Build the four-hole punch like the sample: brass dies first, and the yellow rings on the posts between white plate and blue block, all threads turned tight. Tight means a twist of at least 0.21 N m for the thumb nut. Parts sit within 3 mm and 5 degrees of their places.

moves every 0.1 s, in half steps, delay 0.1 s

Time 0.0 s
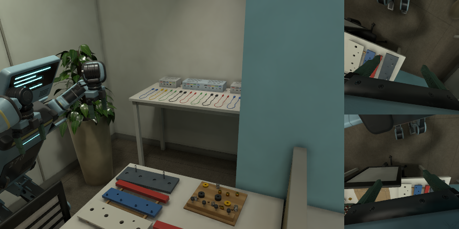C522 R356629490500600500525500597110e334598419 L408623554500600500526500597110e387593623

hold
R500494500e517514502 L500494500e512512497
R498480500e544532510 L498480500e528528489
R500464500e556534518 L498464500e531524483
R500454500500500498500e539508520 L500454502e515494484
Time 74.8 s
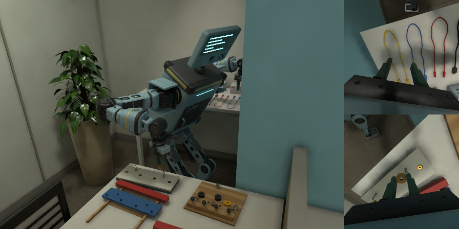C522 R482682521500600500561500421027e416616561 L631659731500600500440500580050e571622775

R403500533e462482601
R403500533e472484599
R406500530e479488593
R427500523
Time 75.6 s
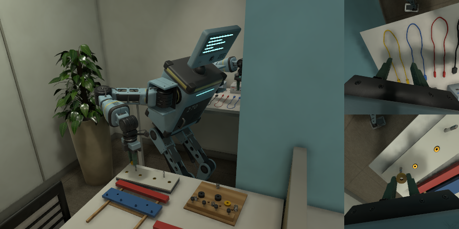C522 R448682532500600500561500421027e406611595 L631659731500600500440500580050e571622775

hold
R502502500
R505506503
R507508504
R507508504
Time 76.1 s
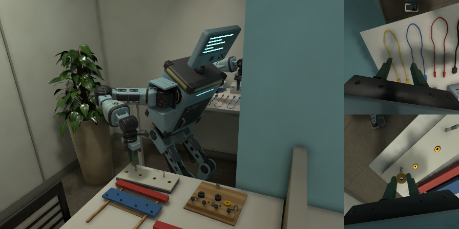C522 R449683533500600500561500421027e406611595 L631659731500600500440500580050e571622775

R507508503
R507510503
R505510503
R502510501
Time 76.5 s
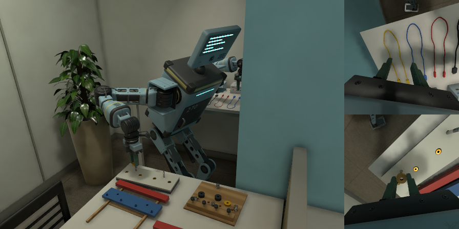C522 R450684533500600500561500421027e406611594 L631659731500600500440500580050e571622775

R502510501
R500510500
R500498500
hold
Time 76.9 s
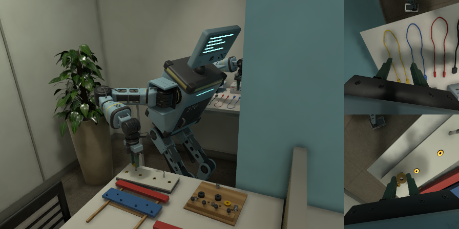C522 R451687534500600500561500421027e406611593 L631659731500600500440500580050e571622775

R500496500
hold
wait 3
R502502501
hold
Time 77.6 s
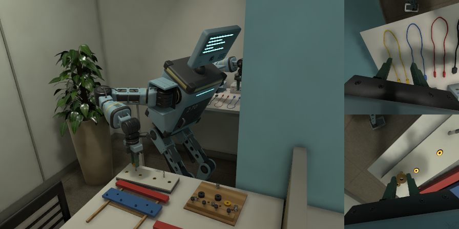C522 R451686534500600500561500421027e406611594 L631659731500600500440500580050e571622775

R498502499
R495502497
R499502496
R501502496
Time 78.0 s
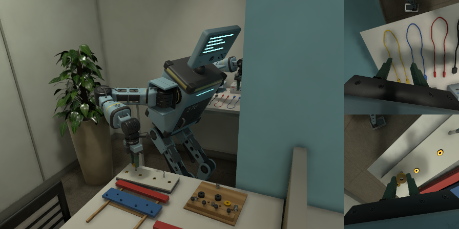C522 R450686534500600500561500421027e406611594 L631659731500600500440500580050e571622775

R500502500
R499502502
R500506502
R502508500
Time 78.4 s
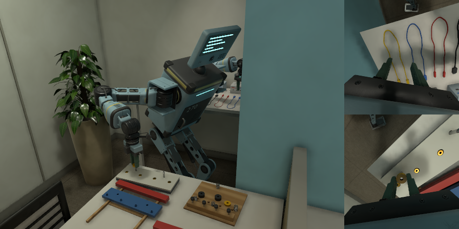C522 R450687534500600500561500421027e406611594 L631659731500600500440500580050e571622775

R501510498
R500510498
R500510498
R500512500
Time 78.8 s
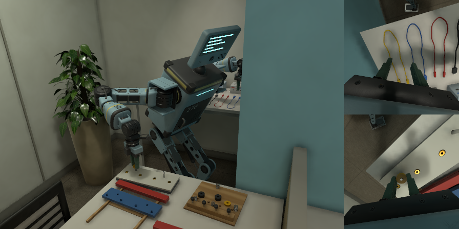C522 R451689534500600500561500421027e406611593 L631659731500600500440500580050e571622775

R500512500
R500500500
hold
hold
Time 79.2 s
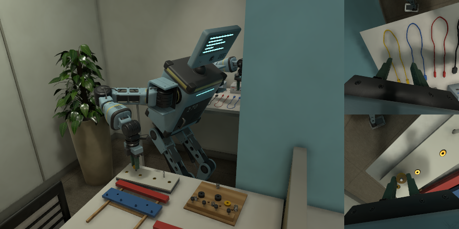C522 R451689534499600500561500421027e406611592 L631659731500600500440500580050e571622775

hold
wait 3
R502502500
R504502501
R500502500
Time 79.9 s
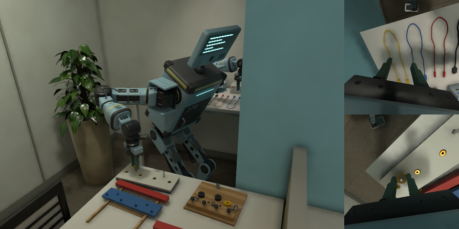C522 R451689534499600500561500421027e406611592 L631659731500600500440500580050e571622775

R497502497
R499504496
R501504496
R500504500
R499506502
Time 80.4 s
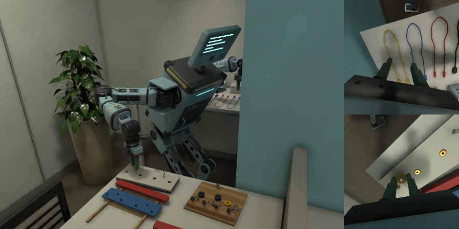C522 R450689534500600500561501421027e406610592 L631659731500600500440500580050e571622775

R500510502
R500500500
hold
hold
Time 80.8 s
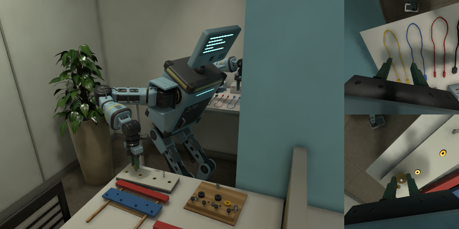C522 R451689534500600500561500421027e406610592 L631659731500600500440500580050e571622775

hold
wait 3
R500502500
hold
R500504500
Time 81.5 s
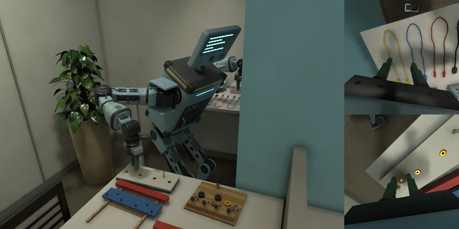C522 R450689534500600500561500421027e406610592 L631659731500600500440500580050e571622775

hold
R500504500
hold
R500504500
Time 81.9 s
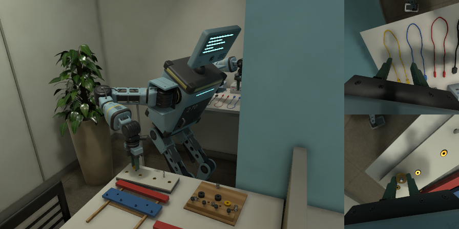C522 R450690534500600500561500421027e406610592 L631659731500600500440500580050e571622775

hold
R500504500
hold
R500504500
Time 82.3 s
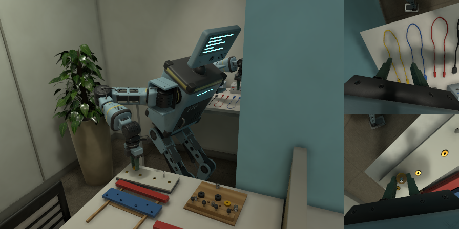C522 R450691534500600500561500421027e406610592 L631659731500600500440500580050e571622775

hold
R500504498
hold
R500504500
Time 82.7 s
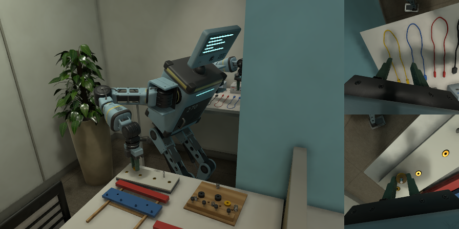C522 R450692534500600500561500421027e406610591 L631659731500600500440500580050e571622775

R500504500
R500504500
hold
R500502498
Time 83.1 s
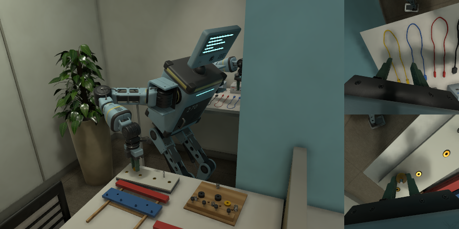C522 R450692534500600500561500421027e406610591 L631659731500600500440500580050e571622775

R500504498
R500504500
R500504500
R500504500
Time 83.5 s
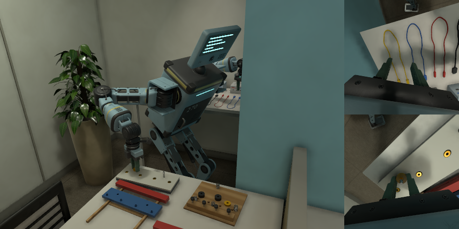C522 R450693534500600500561500421027e406610591 L631659731500600500440500580050e571622775

hold
R500502500
R500504500
R500504500
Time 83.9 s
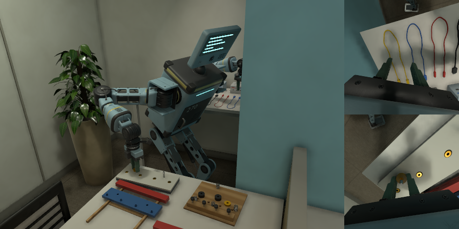C522 R450694534500600500561500421027e406610591 L631659731500600500440500580050e571622775

R500504500
R500504500
hold
R500504500
hold
R500504498
hold
R498504500
R499504502
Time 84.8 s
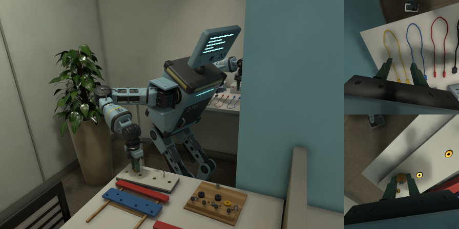C522 R450694534500600500561500421027e406610590 L631659731500600500440500580050e571622775

R500504502
R502504500
hold
R502504501
R502504500
R501504496
hold
R499502496
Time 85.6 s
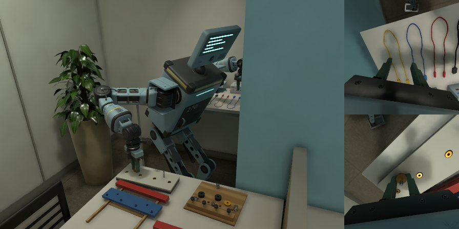C522 R451694534499600500561500421027e406610590 L631659731500600500440500580050e571622775

R497504497
R497504495
R495504495
R495502497
R496504499
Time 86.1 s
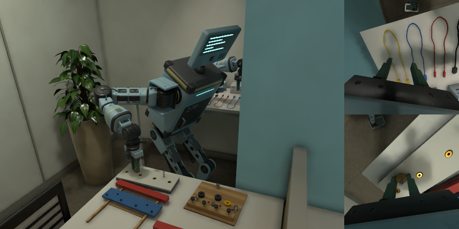C522 R450694534500600500561500421027e406610590 L632659731500600500440500580050e571622775

hold
R496504501
R499504502
hold
R501504504
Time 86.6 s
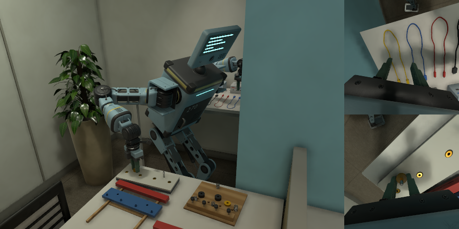C522 R450694534500600500561500421027e406610591 L631659731500600500440500580050e571622775

hold
R500504502
hold
R501502504
R503504503
hold
R505504503
R507504503
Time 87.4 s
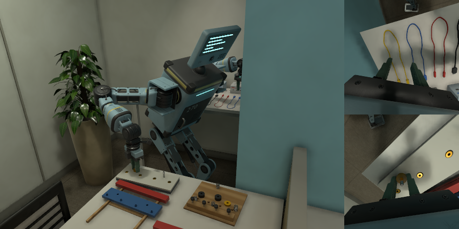C522 R450694534499600500561500421027e406610591 L631659731500600500440500580050e571622775

R509504502
R509504502
R500500500500500500500
hold
hold
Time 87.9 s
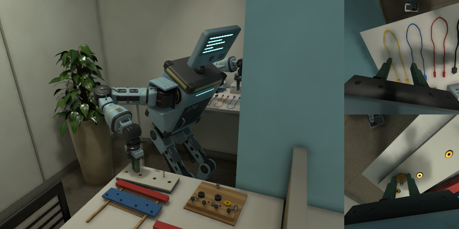C522 R451694534499600499561500421027e406610590 L631659731500600500440500580050e571622775

hold
hold
R502500500500500500510
R500500500500500500509
R500500500
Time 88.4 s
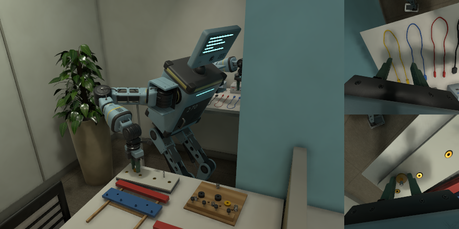C522 R451694534499600499561500421037e406610590 L631659731500600500440500580050e571622775

hold
R500492500
R500470500
R507452496
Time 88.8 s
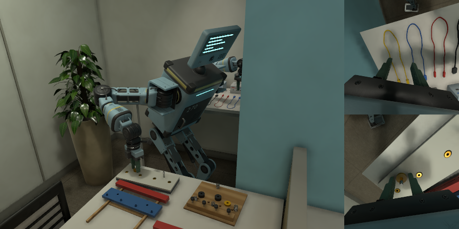C522 R451693534499600500561500421036e406609590 L631659731500600500440500580050e571622775

R529448485500498500500e503502485
R552458469500496500500e507512451
R572480455500494500500e517514416
R584496447502494500500e529518395
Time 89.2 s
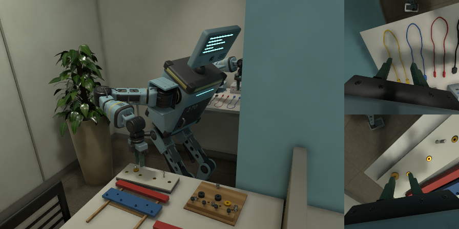C522 R459683529499600499562500422036e407609587 L631659731500600500440500580050e571622775

R591500448502494500500e537522393
R591500448500494500500e544524397
R590500446498494500500e551524402
R590500446500494498500e559522408
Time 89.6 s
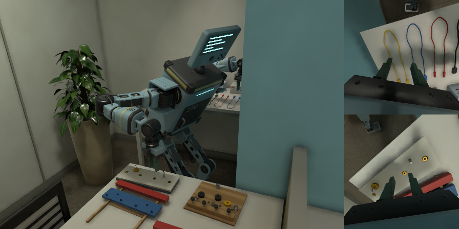C522 R479683517499600500566501425036e415614564 L631659731500600500440500580050e571622775

R590502446500492498500e562522416
R589504448500492500500
R588506447500494500500
R588508447500494498500
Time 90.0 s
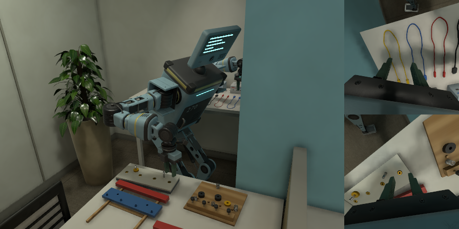C522 R498683506499600500570501429036e429619544 L631659731500600500440500580050e571622775

R589508448498494499500
R591508448498494500500
R590508446500494500500e591514450
R588508447500494498500
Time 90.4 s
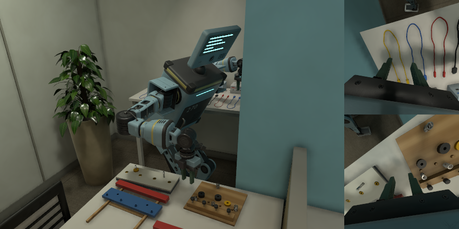C522 R518685494499600501573501432036e447624530 L631659731500600500440500580050e571622775

R588508447498494499500
R589510448498492500500
R590508446500492500500
R588510447500494498500
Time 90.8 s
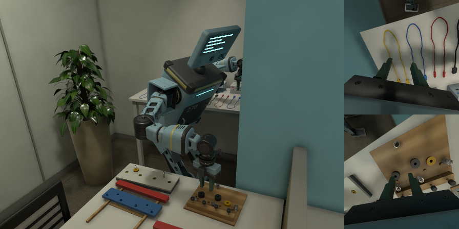C522 R538687482500600501577501436036e468627522 L631659731500600500440500580050e571622775

R585516449498494499500
R572522456498494500500
R545528471
R519528485
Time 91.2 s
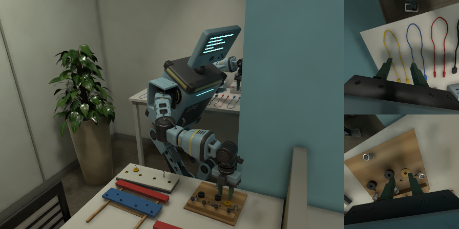C522 R555691472500600501579501439036e492630520 L632659731500600500440500580050e571622775

R503518493
hold
R500500500
hold
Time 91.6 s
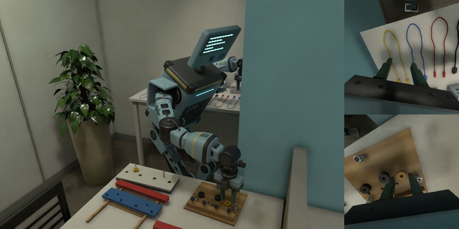C522 R556694471500600500579500439036e497631520 L631659731500600500440500580050e571622775

R500504500
R498510500
R498516500
R500518500
